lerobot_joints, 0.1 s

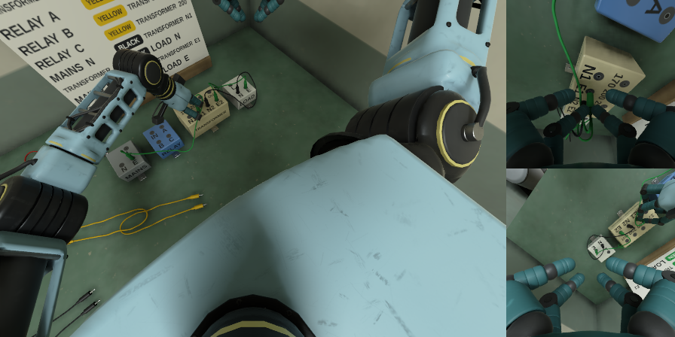R joints 118 65 -100 98 104 -104 -13, 459 -333 330, 0 -1 -100, 68 73 -1, 33, tips 19 -24 109, 19 24 109, -19 17 131, -19 -17 131. L joints 70 -7 -77 55 68 -69 -101, 533 -153 109, 14 -35 -93, 94 34 1, 32, tips 19 24 109, 19 -24 109, -19 -9 130, -19 9 130. Torso joints 772. Base. Head -40 68. Camera 97 -39 597, 29 -24 -93, -64 -76 0
{"right_j1.pos": 118.2, "right_j2.pos": 64.7, "right_j3.pos": -99.9, "right_j4.pos": 98.2, "right_j5.pos": 103.8, "right_j6.pos": -104.0, "right_j7.pos": -13.2, "right_grip.pos": 29, "right_thumb_x.pos": 18.6, "right_thumb_y.pos": -24.3, "right_thumb_z.pos": 108.9, "right_index_x.pos": 18.6, "right_index_y.pos": 24.4, "right_index_z.pos": 109.3, "right_middle_x.pos": -18.6, "right_middle_y.pos": 16.9, "right_middle_z.pos": 130.8, "right_ring_x.pos": -18.6, "right_ring_y.pos": -16.5, "right_ring_z.pos": 130.7, "left_j1.pos": 69.7, "left_j2.pos": -7.2, "left_j3.pos": -77.0, "left_j4.pos": 54.9, "left_j5.pos": 68.0, "left_j6.pos": -68.8, "left_j7.pos": -101.2, "left_grip.pos": 29, "left_thumb_x.pos": 18.6, "left_thumb_y.pos": 23.9, "left_thumb_z.pos": 109.4, "left_index_x.pos": 18.6, "left_index_y.pos": -24.2, "left_index_z.pos": 109.2, "left_middle_x.pos": -18.6, "left_middle_y.pos": -8.9, "left_middle_z.pos": 129.8, "left_ring_x.pos": -18.6, "left_ring_y.pos": 8.5, "left_ring_z.pos": 130.4, "t1.pos": 771.8, "forward.pos": 0.0, "left.pos": 0.0, "turn_left.pos": 0.0, "pan.pos": -40.1, "tilt.pos": 67.6}

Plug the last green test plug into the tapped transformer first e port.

{"right_j1.pos": 118.1, "right_j2.pos": 64.5, "right_j3.pos": -99.9, "right_j4.pos": 97.7, "right_j5.pos": 103.8, "right_j6.pos": -104.0, "right_j7.pos": -13.4, "right_grip.pos": 29, "right_thumb_x.pos": 18.6, "right_thumb_y.pos": -24.4, "right_thumb_z.pos": 109.0, "right_index_x.pos": 18.6, "right_index_y.pos": 24.5, "right_index_z.pos": 109.4, "right_middle_x.pos": -18.6, "right_middle_y.pos": 16.8, "right_middle_z.pos": 130.8, "right_ring_x.pos": -18.6, "right_ring_y.pos": -15.7, "right_ring_z.pos": 130.0, "left_j1.pos": 68.8, "left_j2.pos": -8.1, "left_j3.pos": -77.5, "left_j4.pos": 52.7, "left_j5.pos": 67.6, "left_j6.pos": -67.7, "left_j7.pos": -102.3, "left_grip.pos": 29, "left_thumb_x.pos": 18.6, "left_thumb_y.pos": 24.0, "left_thumb_z.pos": 109.5, "left_index_x.pos": 18.6, "left_index_y.pos": -24.4, "left_index_z.pos": 109.3, "left_middle_x.pos": -20.6, "left_middle_y.pos": 1.1, "left_middle_z.pos": 125.5, "left_ring_x.pos": -20.1, "left_ring_y.pos": -1.9, "left_ring_z.pos": 125.9, "t1.pos": 771.5, "forward.pos": 0.0, "left.pos": -0.1, "turn_left.pos": 0.0, "pan.pos": -40.1, "tilt.pos": 67.6}
